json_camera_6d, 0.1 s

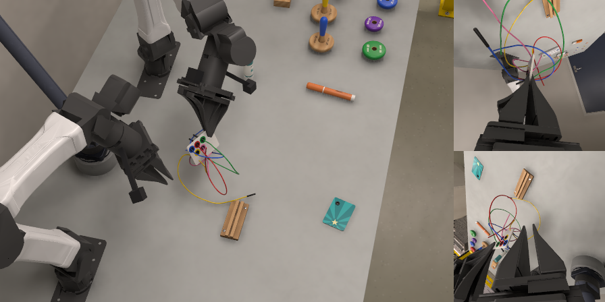R -120 54 1305, 51 39 76, -75 63 19, 12. L -35 -41 1372, -30 95 8, 64 27 -73, 2. Camera 1278, -4 -57 -82
{"right": {"position": [-0.120, 0.054, 1.305], "rotation": [0.411, 0.670, -0.618, -0.752, 0.632, 0.185], "gripper": 0.012}, "left": {"position": [-0.035, -0.041, 1.372], "rotation": [0.711, 0.164, 0.683, 0.635, 0.266, -0.725], "gripper": 0.002}}

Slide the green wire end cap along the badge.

{"right": {"position": [-0.117, 0.017, 1.312], "rotation": [0.496, 0.528, -0.690, -0.649, 0.753, 0.110], "gripper": 0.012}, "left": {"position": [-0.035, -0.041, 1.372], "rotation": [0.711, 0.163, 0.684, 0.636, 0.265, -0.725], "gripper": 0.000}}
